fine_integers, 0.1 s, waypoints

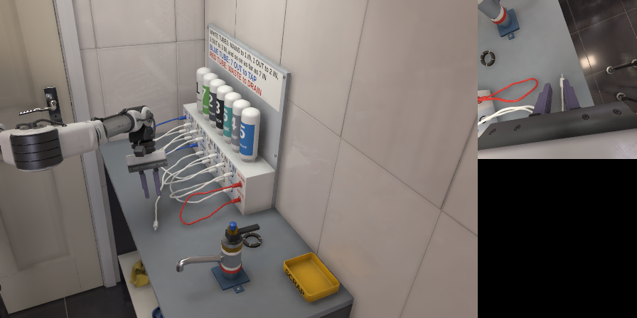R 660 -187 121, 0 -46 -89, -99 11 -6, 23. Base. Camera 421 -1169 856, 40 75 -52, 90 -44 5
65995,-18693,12071,18356,-20856,5072,2254,0,0,0

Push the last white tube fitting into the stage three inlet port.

66132,-19262,6820,15624,-22306,3822,2254,55,9,1
